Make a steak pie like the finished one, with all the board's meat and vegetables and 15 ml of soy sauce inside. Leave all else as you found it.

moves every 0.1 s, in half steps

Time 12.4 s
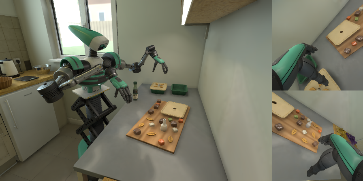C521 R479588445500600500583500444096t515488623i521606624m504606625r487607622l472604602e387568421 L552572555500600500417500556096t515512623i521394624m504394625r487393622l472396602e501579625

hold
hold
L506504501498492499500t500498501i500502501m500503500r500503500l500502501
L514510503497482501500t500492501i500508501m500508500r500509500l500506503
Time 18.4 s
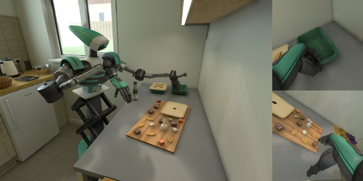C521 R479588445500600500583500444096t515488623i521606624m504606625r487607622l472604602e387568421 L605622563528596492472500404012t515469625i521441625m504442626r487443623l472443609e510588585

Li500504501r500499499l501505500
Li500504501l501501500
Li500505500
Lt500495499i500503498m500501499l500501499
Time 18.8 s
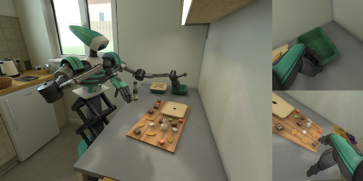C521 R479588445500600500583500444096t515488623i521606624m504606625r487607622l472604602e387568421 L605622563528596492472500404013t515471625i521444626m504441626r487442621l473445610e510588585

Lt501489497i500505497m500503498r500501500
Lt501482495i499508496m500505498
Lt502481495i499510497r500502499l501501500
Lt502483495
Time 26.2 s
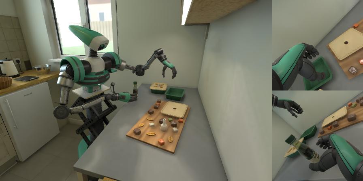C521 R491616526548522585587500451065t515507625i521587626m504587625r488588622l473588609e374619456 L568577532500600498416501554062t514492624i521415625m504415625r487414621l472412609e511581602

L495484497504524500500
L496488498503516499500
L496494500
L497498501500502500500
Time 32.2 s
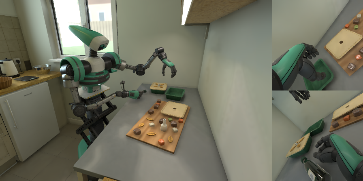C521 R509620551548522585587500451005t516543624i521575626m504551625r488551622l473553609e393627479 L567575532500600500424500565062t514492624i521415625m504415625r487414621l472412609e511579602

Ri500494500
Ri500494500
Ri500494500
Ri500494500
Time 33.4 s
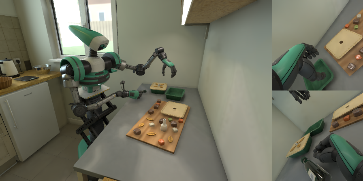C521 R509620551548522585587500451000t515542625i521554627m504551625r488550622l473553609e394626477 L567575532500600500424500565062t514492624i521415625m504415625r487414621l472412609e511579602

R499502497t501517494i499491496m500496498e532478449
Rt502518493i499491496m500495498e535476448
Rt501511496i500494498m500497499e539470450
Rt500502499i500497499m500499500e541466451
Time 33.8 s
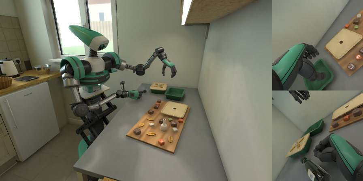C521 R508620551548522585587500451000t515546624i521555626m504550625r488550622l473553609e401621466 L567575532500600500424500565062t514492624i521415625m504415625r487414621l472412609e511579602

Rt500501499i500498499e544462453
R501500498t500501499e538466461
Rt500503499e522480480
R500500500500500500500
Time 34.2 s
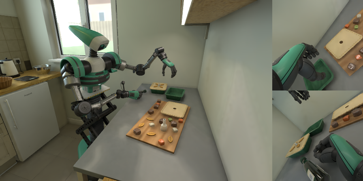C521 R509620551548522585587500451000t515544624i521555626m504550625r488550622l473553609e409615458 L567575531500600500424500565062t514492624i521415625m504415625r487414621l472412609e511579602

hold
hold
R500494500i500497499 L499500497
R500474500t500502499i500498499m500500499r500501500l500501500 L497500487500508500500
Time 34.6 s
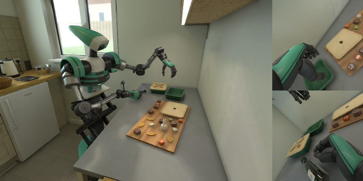C521 R509619551548522585587500451000t515544624i521555626m504550625r488550622l473553609e409615458 L567575531500600500424500565062t514492624i521415625m504415625r487414621l472412609e511579602

R499452497500502500500t500497500i500501499m500504500r500505500l499504500e522478484 L494498477500516500500
R500438491496504503500t500492501i500504500m500507501r500507500l499508500 L490498466500526500500
R502434483492508507500t500495500i499500500m500504500r500504500l500503500 L489500456500532500500
R505452469487514512500t500491500i500505500m500507500r500507500l500506500 L488500449500534500500
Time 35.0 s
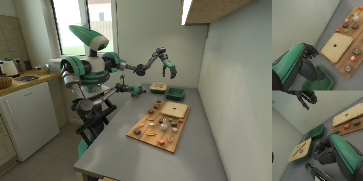C521 R509607548551527582585501447003t515539624i521557625m504556625r488556622l472559609e414609454 L565575523500600500439500579062t514492624i521415625m504415625r487414621l472412609e513579597

R507474456483520516500t500489500i500509500m500511500r500511500l500507500 L485498445500534500500
R507488450481524520500t500484500i500515500m500515500r500516500l500514500e527470487 L486500448500532500500
R507492450478524520500t500482500i500518500m500518500r500517500l498517500 L487502455500530500500
R509494451478524520500t500481500i500518500m501514500l500515500 L491502469498524499500
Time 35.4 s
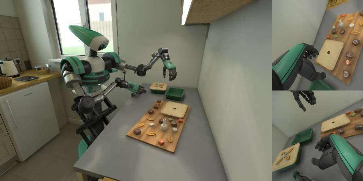C521 R511605536559546567574504433037t515521624i521573625m504573625r488574622l471575610e420603451 L562575512500600501459499591062t514492624i521415625m504415625r487414621l472412609e514578588

R510494449478524520500t500481500i500518500m501516500r500514500l500516500 L496502482498516499500
R510494449480524521500t500486500i500513500m500514500r500514500l502512499 L499502493
R510496449482524522500e529476506
R513496448482526522500l501503499e530474506
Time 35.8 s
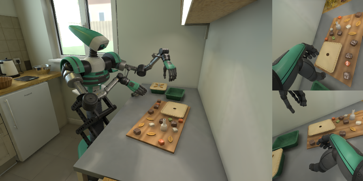C521 R513605524560564548560504420069t515505624i521589625m504589625r488589622l473589609e425598452 L562575511500600500464500593062t514492624i521415625m504415625r487414621l472412610e514578586

R513494448482526522500e531474509
R513494448484524523500
R513496448486524524500
R513494448487524525500
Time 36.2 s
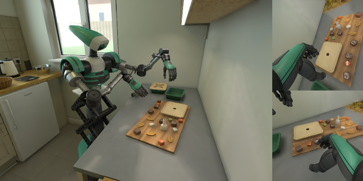C521 R516605512554579530543504410070t515504624i521589625m504590625r488590622l473590609e431593454 L562575511500600500464500593062t514492624i521415625m504415625r487414621l472412609e514578586

R513494448489524526500
R514496446489526526500e530466511
R513496448490526529500e532448503
R513496448490524529500e532436498
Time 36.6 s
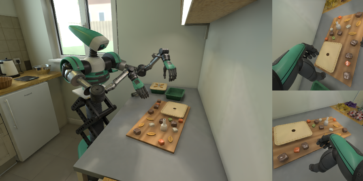C521 R518605500540591514525504403070t515504624i521589625m504590625r488590622l473590609e438585456 L562575511500600500464500593062t514492624i521415625m504415625r487414621l472412609e514578586

R514496446491524527500e527434500
R513496448492524525500e523448507
R512494454493522523500e521456513 L498498499
R509498464493516519500e516460508
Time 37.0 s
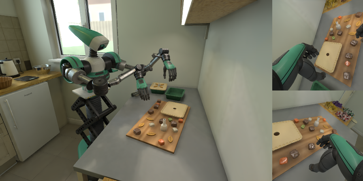C521 R520605489524597504508502400070t515504624i521589625m504590625r488590622l473590609e443573457 L562575511500600500464500593062t514492624i521415625m504415625r487414621l472412609e514578586

R506498474494510512500e511466505
R503498486497506505500e505482503
Re502494501
hold
hold
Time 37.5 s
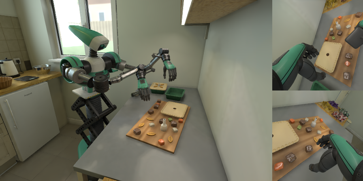C521 R521605487520598501505500400070t515504624i521589625m504590625r488590622l473590609e445569458 L562575511500600500464500593062t514492624i521415625m504415625r487414621l472412609e514578586

B500500501
B498499507
B495498518
B492496531
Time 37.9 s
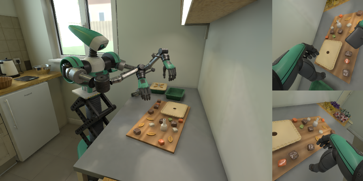C521 R522605491520598502509500400070t515504624i521589625m504590625r488590622l473590609e446569459 L562576516500600500460500592062t514492624i521415625m504415625r487414621l472412609e512577589

B488495544
B485493555
B483492563
B482491569
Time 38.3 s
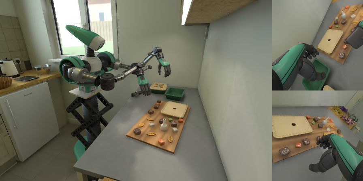C521 R522605514519598505526500403070t515504624i521589625m504590625r488590622l473590609e452569468 L557575546500600500445500584062t514492624i521415625m504415625r487414621l472412609e497577607

B481491573
B481491575
B481491575
B481491572
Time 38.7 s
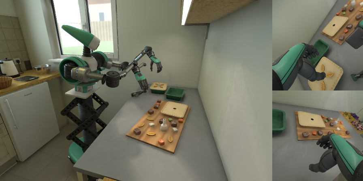C521 R516605542518598509547500412070t515504624i521589625m504590625r488590622l473590609e459569482 L543575582500600500428500569062t514492624i521415625m504415625r487414621l472412609e472577628

B482491566
B485492558
B487494548
B490496537
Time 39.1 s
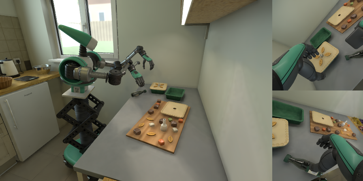C521 R508604562516598512561500421070t515504624i521589625m504590625r488590622l473590609e462569494 L528575605500600500417500556062t514492624i521415625m504415625r487414621l472412610e448578639

B494498524
B498499511
hold
hold
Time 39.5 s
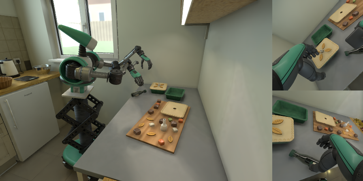C521 R507605565516598513563500422070t515504624i521589625m504590625r488590622l473590609e462569497 L525575609500600500416500554062t514492624i521415625m504415625r487414621l472412610e442578642

hold
L497498501
hold
hold
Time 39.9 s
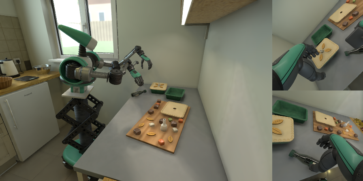C521 R507604565516598513563500422070t515504624i521589625m504590625r488590622l473590609e462569497 L525575609500600500416500554062t514492624i521415625m504415625r487414621l472412610e442577642

hold
R499518502t500501500i500499500m500499500r500499500l500499500e501498498
R498538504e501494498
R498550504l500499501e501492498
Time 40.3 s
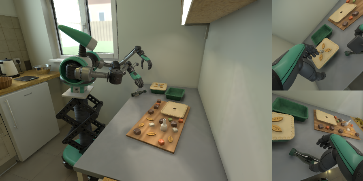C521 R506610566516598513563500423069t515505624i521588625m504589625r488589622l473589609e462568497 L525575609500600500416500554062t514492624i521415625m504415625r487414621l472412610e442578642

R496554504e499500502
R496554503e498512504
R498550504t500503500i500497500m500497500r500498500l500498500
R498544504t501505500i500498500m500499500r500496500l500498500
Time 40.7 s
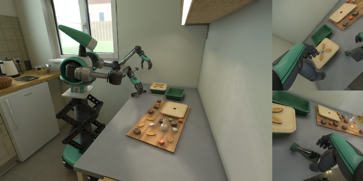C521 R506622567516598513563500422066t515506624i521587625m504587625r488588622l473587610e462570498 L525575609500600500416500554062t514492624i521415625m504415625r487414621l472412610e442578642

R499540502t501515500i500492500m500496500
R500538500t500503500i500498500m500499500
R498538499t500512499i500492500m500495499
R498534499t500495500i500502500m500499500
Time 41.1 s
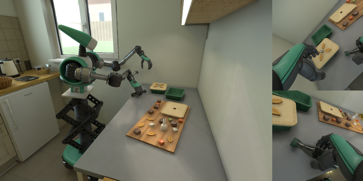C521 R506630567516598513563500422051t515516624i521581625m504584625r488585622l473587609e461575498 L525575609500600500416500554062t514492624i521415625m504415625r487414621l472412610e442578642

R501530498t500495500i500502500
R501516498
Rt500503500i500496500m500498501r500498500l500498500
Rm500496501r500495500l500496500
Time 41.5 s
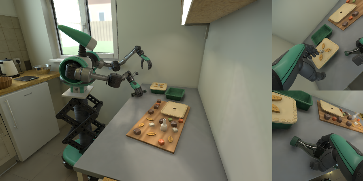C521 R506632567516598512563499422055t515512624i521582625m504583625r488584621l473585609e460576499 L525575609500600500416500554062t514492624i521415625m504415625r487414621l472412610e442577642

R500508500501500503500i500495500l500496500
Rt500504500i500495500m500495501r500495500l500496500
Rt500504500i500495500r500495500l500496500
Ri500495500r500495500l500496500
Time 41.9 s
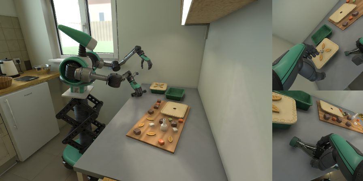C521 R506632566516598511563499422046t515518624i521575625m504581625r488578621l473580609e460576499 L525575609500600500416500554062t514492624i521415625m504415625r487414621l472412610e442578642

Rt500503500i500495500m500495500r500495500l500496500
Rt499503500i500495500r500495500l500496500
Rt499504500i500500499r500495500l500496500
Ri500501500l500496500
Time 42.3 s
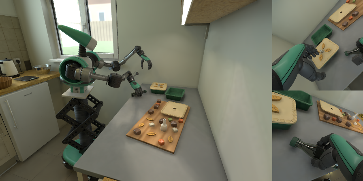C521 R506632566516598511563499422041t515520624i521573625m504580625r488574621l473575609e460576499 L525575609500600500416500554062t514492624i521415625m504415625r487414621l472412610e442578642

Rt500504500m500496501r499495500l500496500
Rt500504500m500496500r499495500l500501500
Rt500499500l500501500
Rt500499500m500495500r501500500
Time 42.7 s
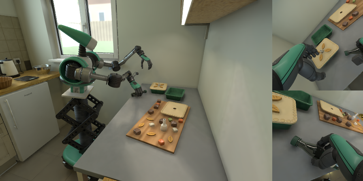C521 R506632566516598511563499422039t515521625i521574626m504577625r487571621l472575609e460576499 L525575609500600500416500554062t514492624i521415625m504415625r487414621l472412610e442578642

Rr501500500
Rm500496501
hold
Rr499500500
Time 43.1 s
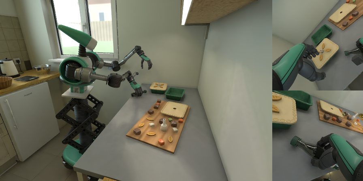C521 R506632566516598512563499422040t515521625i521574626m505577625r488571622l472575609e460576499 L525575609500600500416500554062t514492624i521415625m504415625r487414621l472412610e442578642

Rm499495500
hold
hold
hold
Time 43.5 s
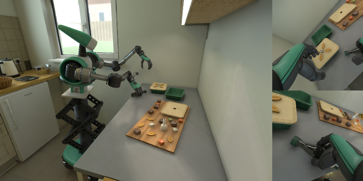C521 R506632566516598512563499422039t515521625i521574626m504576625r487571621l472575609e460576499 L525575609500600500416500554062t514492624i521415625m504415625r487414621l472412610e442578642

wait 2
Rt500507499i500496499m500499500
Rt501520495i500490498m500495499r501498500
Rt503530490i500484496m500492498r501496499l500499500
Rt503530489i499482495m500491498
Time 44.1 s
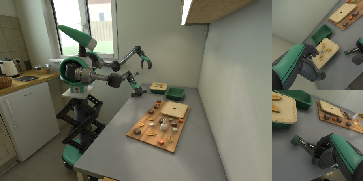C521 R506632566516598511563499422031t516527623i521573625m504572624r488572621l472575609e460576499 L525575609500600500416500554062t514492624i521415625m504415625r487414621l472412610e442578642

Ri499480495m500493499r500495499l500498500
Rt502527491
Rl501498500
Rl501498500
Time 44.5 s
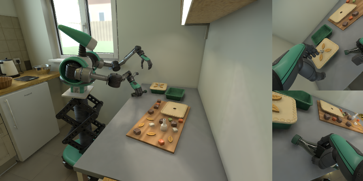C521 R506632566516598511563499422030t516527623i521573625m504572624r488571621l472574609e460576499 L525575609500600500416500554062t514492624i521415625m504415625r487414621l472412610e442578642

hold
R496504503
R496492503
R498476504
